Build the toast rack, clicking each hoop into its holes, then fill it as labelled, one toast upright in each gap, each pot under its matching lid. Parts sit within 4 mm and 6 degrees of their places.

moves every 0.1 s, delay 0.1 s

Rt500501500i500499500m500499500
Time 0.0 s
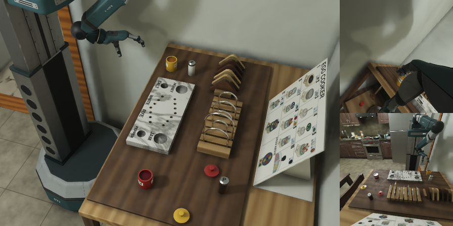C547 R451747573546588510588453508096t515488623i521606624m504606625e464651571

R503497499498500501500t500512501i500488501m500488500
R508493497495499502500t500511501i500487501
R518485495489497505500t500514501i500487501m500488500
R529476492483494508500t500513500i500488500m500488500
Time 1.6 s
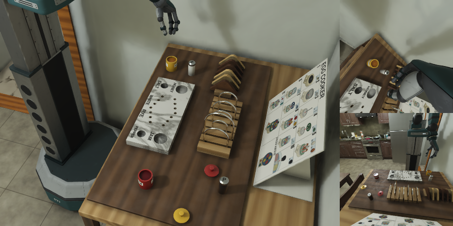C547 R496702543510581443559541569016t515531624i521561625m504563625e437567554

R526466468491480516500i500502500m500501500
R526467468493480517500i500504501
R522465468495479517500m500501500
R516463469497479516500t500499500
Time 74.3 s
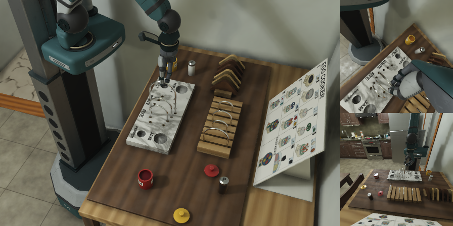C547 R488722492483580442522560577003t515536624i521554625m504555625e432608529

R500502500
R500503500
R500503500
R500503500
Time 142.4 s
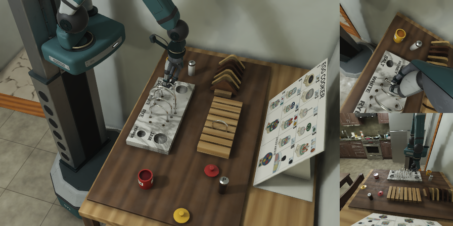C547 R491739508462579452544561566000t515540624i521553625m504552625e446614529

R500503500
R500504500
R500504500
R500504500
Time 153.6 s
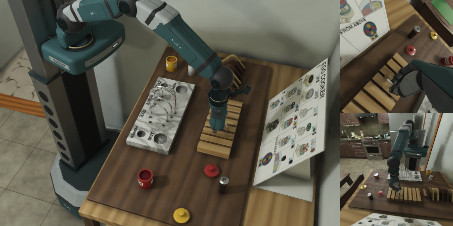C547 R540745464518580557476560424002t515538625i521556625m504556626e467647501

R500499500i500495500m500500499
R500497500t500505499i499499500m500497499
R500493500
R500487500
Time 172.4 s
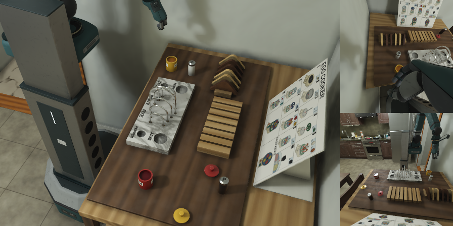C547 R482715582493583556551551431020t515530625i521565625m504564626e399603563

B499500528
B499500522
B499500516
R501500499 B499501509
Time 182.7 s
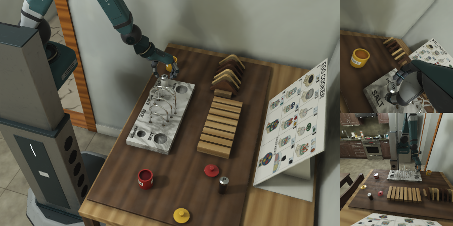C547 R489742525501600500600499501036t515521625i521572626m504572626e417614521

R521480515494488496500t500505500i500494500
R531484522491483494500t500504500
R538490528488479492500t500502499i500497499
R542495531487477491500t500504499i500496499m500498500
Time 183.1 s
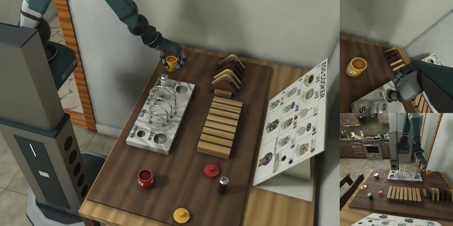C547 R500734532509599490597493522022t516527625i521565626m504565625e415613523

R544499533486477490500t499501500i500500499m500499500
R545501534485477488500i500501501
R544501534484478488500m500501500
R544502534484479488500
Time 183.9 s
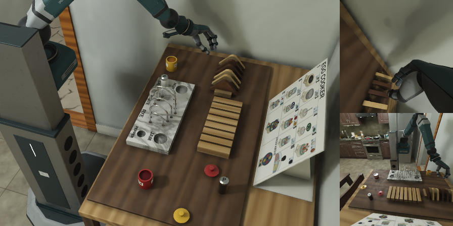C547 R541736559557574465558494581021t515529624i521565626m504565625e437632537

R527530521483485487500
R519532516485487488500
R511526511489491491500
R506517506493495494500
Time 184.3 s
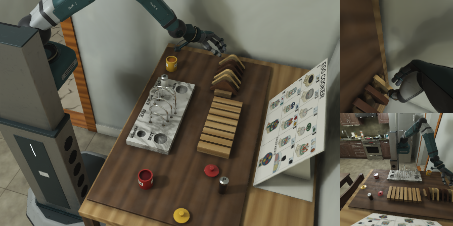C547 R550746565573557463543504590021t515529624i521565626m504565625e445644541

R503508503
R500503501499499499500
hold
hold
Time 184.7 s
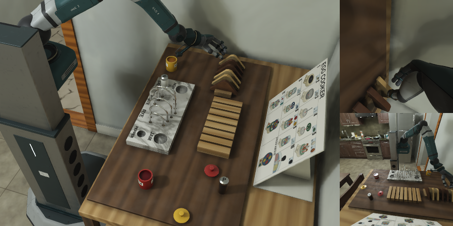C547 R551749566577553463540506591021t515529624i521565626m504565625e447649542

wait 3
R503501499
R505504499
R508507497500501500500
R510509496
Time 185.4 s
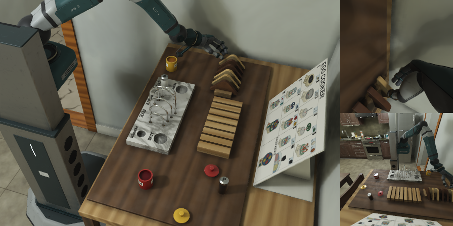C547 R552750566576553463540506591021t515529624i521565626m504565625e448651542

R510508497
R508508497499500500500t500505500i500493500m500495500
R506506498
R504504499500500500500t500505500i500492499m500495500
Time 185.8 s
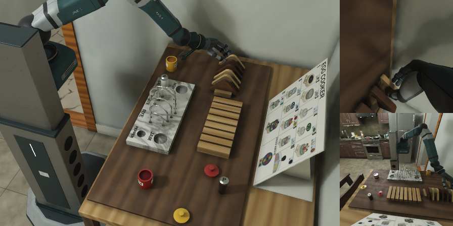C547 R556754564576552461541507591016t515531624i521562626m504562625e450655542

Rt500505500i500492499m500495500
Rt501500500i500498499m500495500
Rm500494500
Rt501506498i500496498m500499499
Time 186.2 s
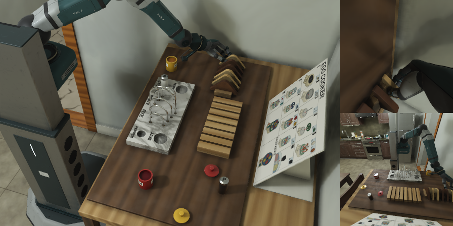C547 R557754564576552461541507591010t515532625i521557626m504558626e451656542

Rt501509498i500495499
R500498500
R500494500t500507498
R499486499m500498499
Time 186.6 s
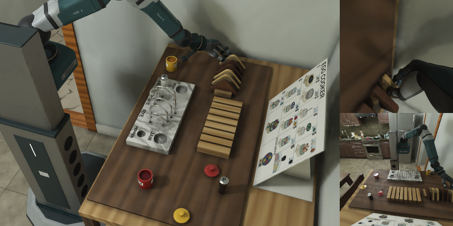C547 R557754564576552461541507591009t515533625i522557626m504558626e450655542

R498479499
R495470499
R491464499
R481466498
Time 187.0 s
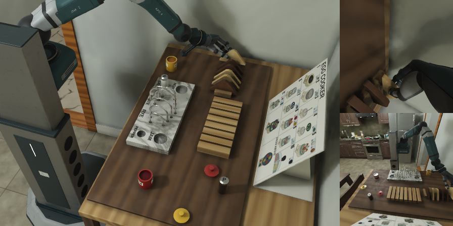C547 R556744564576552461541507591009t514533624i522557626m504558626e446646540

R472473498500499500500
R463484497t502505499
R456495496500499500500
R456504496501499500500
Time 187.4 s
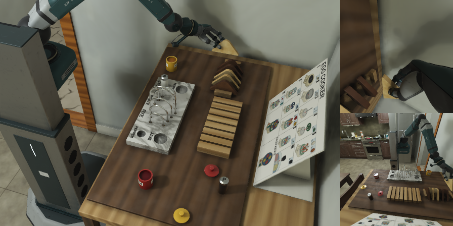C547 R545734563577552463540507591009t514533624i522557626m504558626e439635539

R462509496501499500500
R474511497
R486510498
R494507499
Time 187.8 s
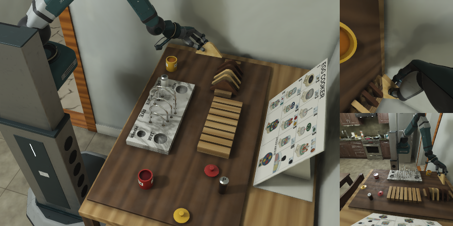C547 R528737562577552464539506592010t515533625i522556626m504558625e434630540

hold
hold
hold
B497500500
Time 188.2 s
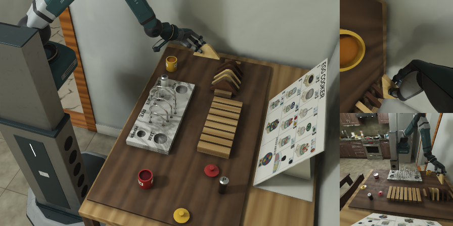C547 R527739562577553464539506592010t515533625i522556626m504558625e435630540

B487500500
B473500500
B460500500
B450500500
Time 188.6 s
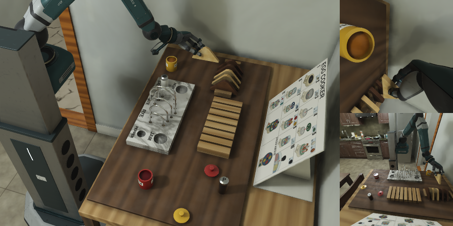C547 R525739552577553464539506592010t515533625i522556626m504558625e431630530

B442500500
B438500500
B438500500
B442500500
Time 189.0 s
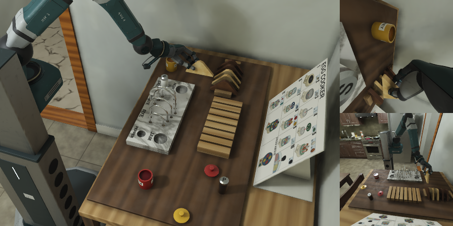C547 R516738528577553464539505592010t515533625i522556626m504558625e424630506

B448500500
B458500500
B471500500
B485500500
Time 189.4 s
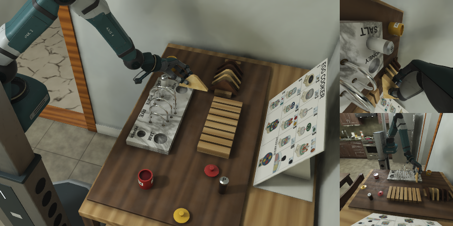C547 R510738510577553465539505592010t515533625i522556626m504558625e418630488

hold
hold
hold
hold
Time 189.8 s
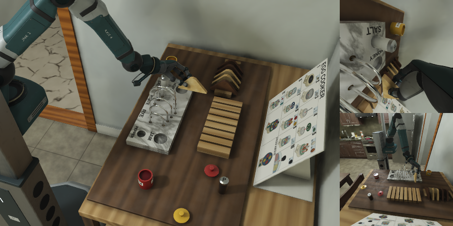C547 R510739510577553464539506592010t515533625i522556626m504558625e417630487

hold
hold
hold
R497497500
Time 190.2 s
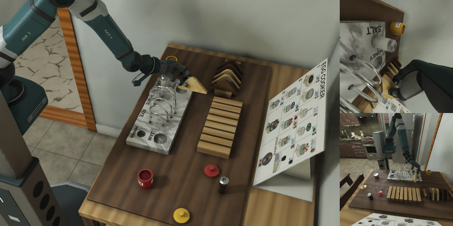C547 R510739510577553464539506592010t515533625i522556626m504558625e417630487

R492494499
R485490499500499500500
R478487499
R469485498501499499500
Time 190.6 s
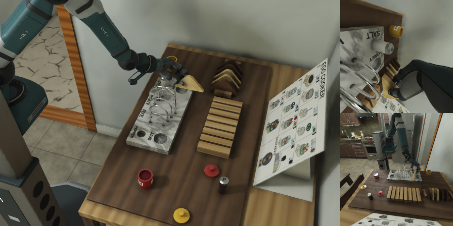C547 R504735510578553465538506592010t515533625i522556626m504558625e413626487

R462485497501499499500
R459487497501498500500
R461490497
R468494498501499500500
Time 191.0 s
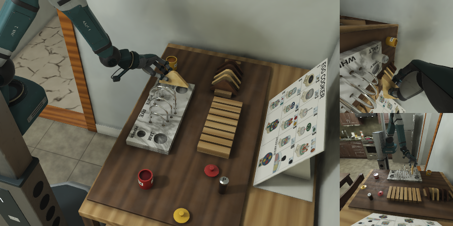C547 R490730509579553468536504593010t515533625i522556626m504558625e405619485

R477496498501499500500
R486499499
R493500499
hold
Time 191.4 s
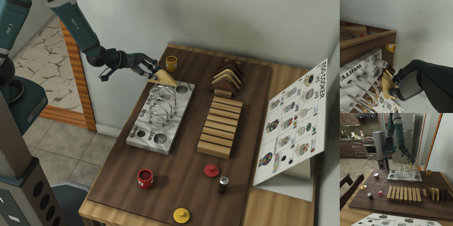C547 R481728508579553469534503594010t515533625i522556626m504558625e399615484

hold
hold
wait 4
R500502501501501501500
R500506501502501501500
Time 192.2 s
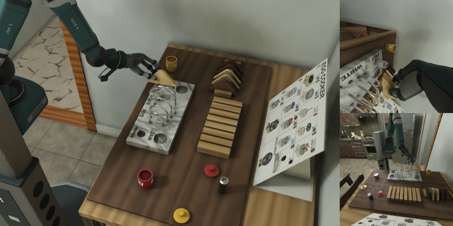C547 R481728508579553469535503594010t515533625i522556626m504558625e399615484

R500512501502501501500
R500519500502501501500
R500524500
R500527500
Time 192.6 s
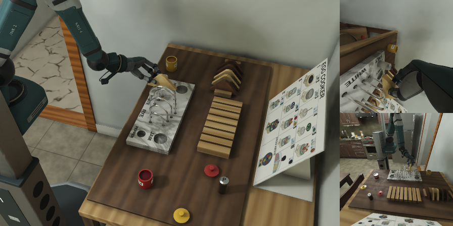C547 R481736508578555470536500593010t515533625i522556626m504558625e405620487

R500527500
R500525500t500505499
R499520500
R499515500
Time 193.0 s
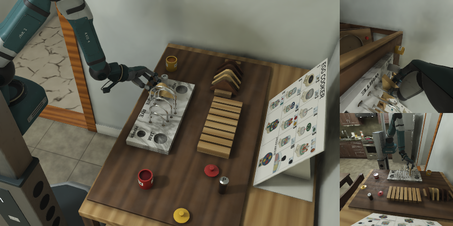C547 R481746508578555470536500593010t514533625i522556626m504558625e414628490

R500510501
R500506501
hold
hold
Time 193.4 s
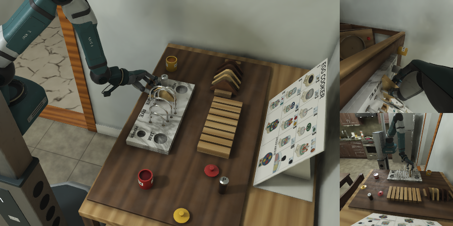C547 R481749509578555470536500593010t514533625i522556626m504558625e416630491

R500500500
hold
Rt501504499i499497499
Rt500501500i500499500m500499500
R499499500t500499500i500501500m500501500
Rt500497500i500503500m500504500
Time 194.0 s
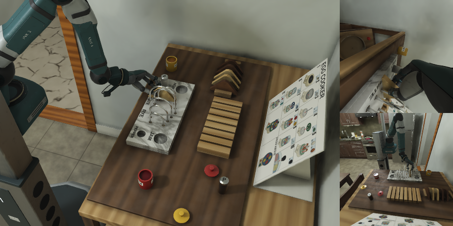C547 R481749509578555470536500593011t514532625i522557626m504558626e416630491

Rt500495500i500505500m500506500
R497498501t501495500i500508500
R493495502501500501500t501499500m500503500
R489492504501499501500i500503500
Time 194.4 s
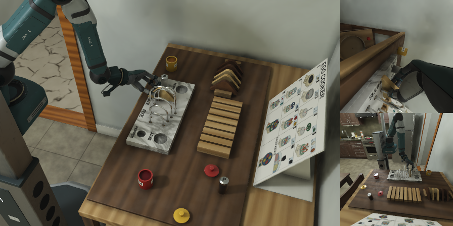C547 R480749509578556470536500593021t514527625i522563626m504564626e415629491

R487492506502499501500
R488499509502498501500
R490508512503498501500t500501500
R494513512
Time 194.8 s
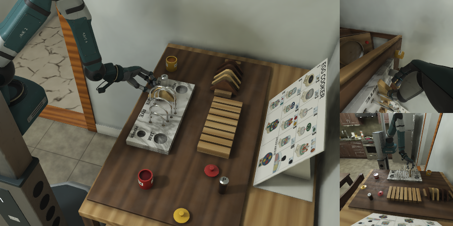C547 R475747512577558473534498594021t515528625i522564626m504564626e413628493

R498512510502499501500
R504507504
R510502499499500500500
R513500497498501499500
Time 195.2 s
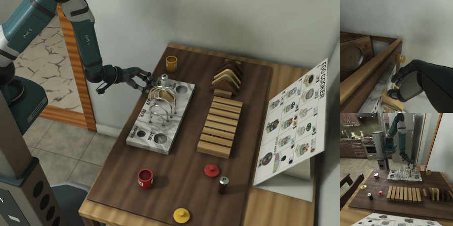C547 R475751515577559475533496594020t515529625i522564626m504564626e415631494

R513500496
R510500497499501500500
R506500498
hold
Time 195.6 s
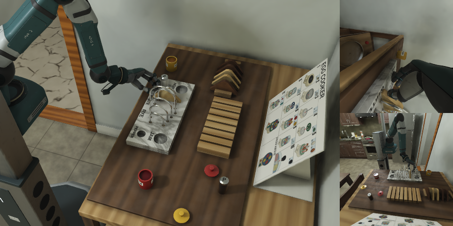C547 R480751513577558473534498594020t515529625i522564626m504564626e416631493

hold
hold
R498499500
R495497501
R493491504501499500500
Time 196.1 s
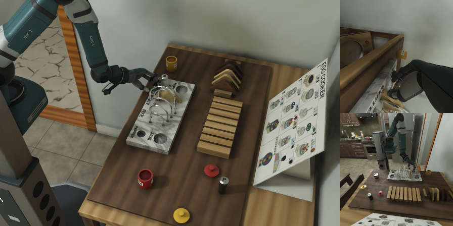C547 R479751513577558473534498594020t515529625i522564626m504564626e416631493

R493484507501499500500
R498476510501499500500
R507471513501499500500
R520472517501499501500
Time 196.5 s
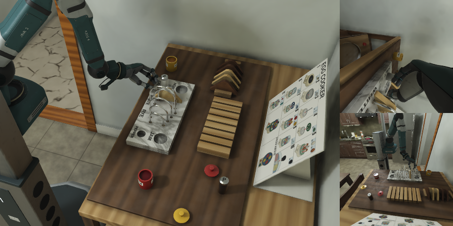C547 R478745516577558475533497594020t515529625i522564626m504564626e411626493

R532475520
R540484523500499500500
R543492525
R545497527
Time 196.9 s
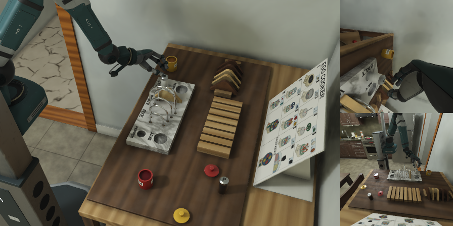C547 R492735525577559476531497595020t515529625i522564626m504564626e408624493

R546499527500499499500
R546500527
R546500528
R546500528500499500500
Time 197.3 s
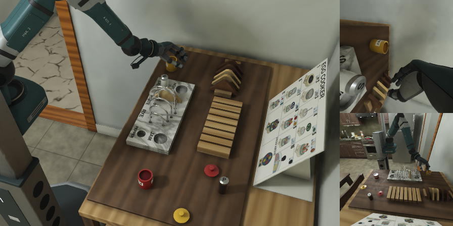C547 R509734535578558477531497595020t515529625i522564626m504564626e414630496

R546501528
R545503528500499499500
R543506527
R540514525500499499500
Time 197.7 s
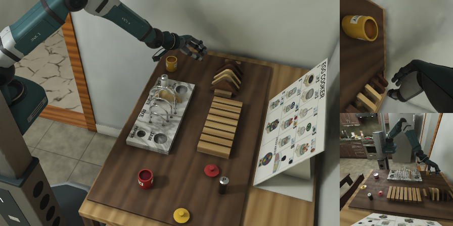C547 R532734548578558478529497596020t515529625i522564626m504564626e425647502

R535522522
R528528518500499499500
R521529514
R513523510
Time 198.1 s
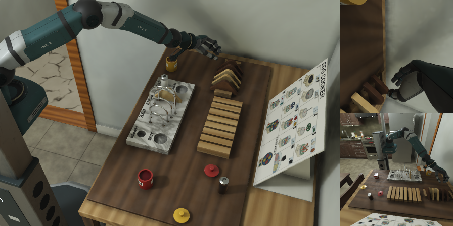C547 R545742555578558478529497596020t515529625i522564626m504564626e430663505

R507515506
R503507503
hold
hold
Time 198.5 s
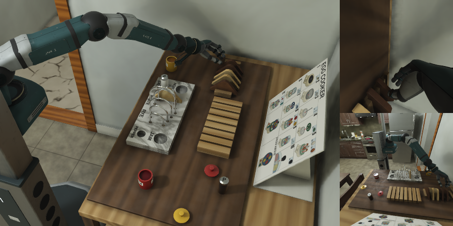C547 R549749558579558478529497596020t515529625i522564626m504564626e432673506

hold
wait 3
R502502499499500500500
R504504499
R507507498
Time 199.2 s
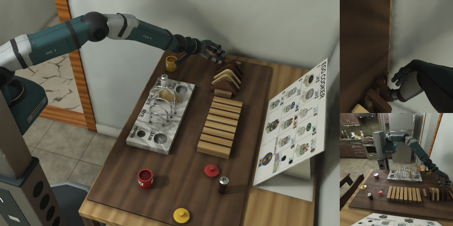C547 R549749558579557478528498596020t515529625i522564626m504564626e433674506

R510508497
R510509496499501500500
R508507496t500506500i500493500m500494500
R505505497
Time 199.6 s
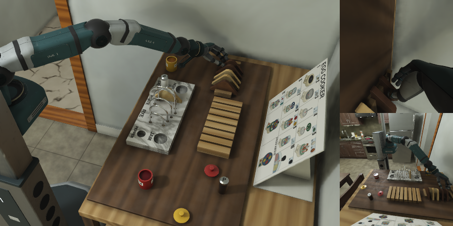C547 R553753556579557477529499596020t515529625i522564626m504564626e434683505

R504503499t500506499i499492499
Rt500504499i499492499m500494499
Ri500496499m500499499
Rt501506498i500496498m500499499
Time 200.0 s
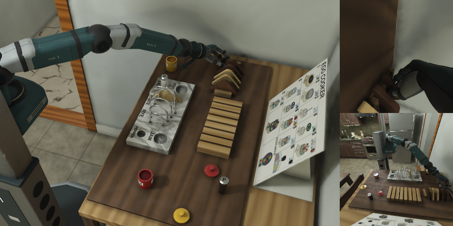C547 R554754556579557476530499596010t514533625i521558626m504558626e434685505

hold
hold
R500498500t501505499
R500494500
